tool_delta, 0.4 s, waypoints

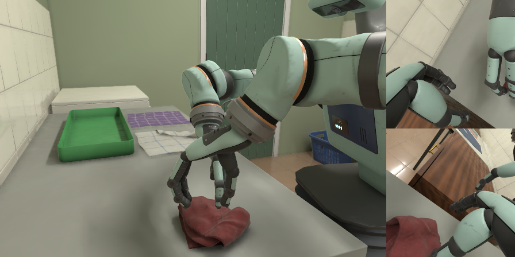R 45 243 462, 0 100 -2, 11 -2 -99, 81, tips 13 -11 103, 18 86 105, 3 90 105. L 17 204 355, -1 100 0, 99 1 -10, 40, tips 13 -13 104, 18 -65 105, 3 -66 105. Base. Camera 346, 0 28 96, 100 0 0

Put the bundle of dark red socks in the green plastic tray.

R495486495500499553500t500500500i500502499m500500500 L500500500500500500501t500500500i500500500m500500500 B500500500
